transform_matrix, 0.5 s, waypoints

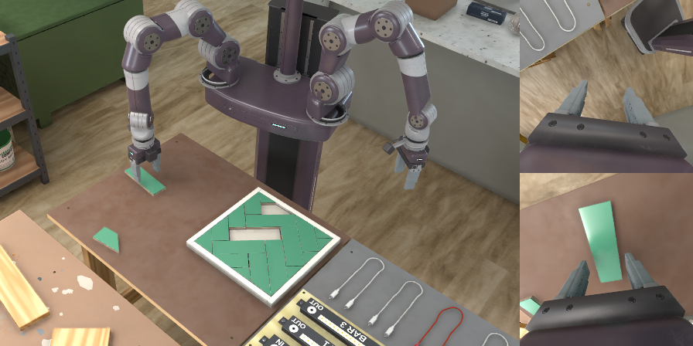R 318 -314 47, 0 1 -100, -94 33 1, 66. L 108 467 213, 0 0 -100, -78 -62 -1, 66. Base. Camera 1524 604 1382, -69 -29 -66, -44 90 6
right matrix: -0.335 -0.942 -0.003 0.318 -0.942 0.335 0.011 -0.314 -0.009 0.006 -1.000 0.047; gripper: 0.066
left matrix: 0.625 -0.781 0.004 0.108 -0.781 -0.625 0.003 0.467 0.000 -0.005 -1.000 0.213; gripper: 0.066
base: 0.000 0.000 0.000

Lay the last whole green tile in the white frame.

right matrix: -0.321 -0.947 -0.003 0.319 -0.947 0.321 0.004 -0.322 -0.003 0.004 -1.000 0.045
left matrix: 0.625 -0.781 0.005 0.108 -0.781 -0.625 0.002 0.468 0.001 -0.005 -1.000 0.212
